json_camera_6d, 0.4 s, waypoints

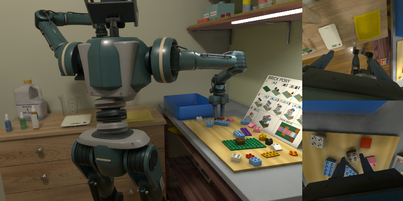R 391 87 1402, 4 97 22, 89 -14 43, 41. L -279 -253 1424, 4 97 23, 95 3 -32, 110. Base. Camera 465, -4 -97 -23
{"right": {"position": [0.391, 0.087, 1.402], "rotation": [-0.452, -0.178, 0.874, 0.891, -0.136, 0.433], "gripper": 0.041}, "left": {"position": [-0.279, -0.253, 1.424], "rotation": [0.320, -0.227, 0.920, 0.946, 0.034, -0.321], "gripper": 0.110}, "base": [0.000, 0.000, 0.000]}

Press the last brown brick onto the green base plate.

{"right": {"position": [0.390, 0.104, 1.405], "rotation": [-0.452, -0.177, 0.874, 0.891, -0.136, 0.434], "gripper": 0.041}, "left": {"position": [-0.279, -0.253, 1.424], "rotation": [0.320, -0.227, 0.920, 0.946, 0.034, -0.321], "gripper": 0.110}, "base": [0.000, 0.000, 0.000]}
